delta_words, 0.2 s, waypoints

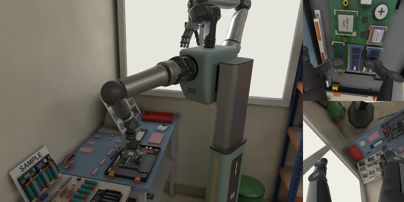R 255 186 1605, 0 100 0, -70 0 -71, 126, tips 0 -75 145, 23 74 147, 0 74 147, -23 74 147. L -120 773 1183, -6 100 3, 96 7 -27, 40, tips 0 30 129, 23 -101 130, 0 -27 131, -23 -102 130. Base. Camera 790, 0 34 94, 100 0 0

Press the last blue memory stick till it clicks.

R right 0 L up 2 close 1t500499500i500499499m500500500r500499499
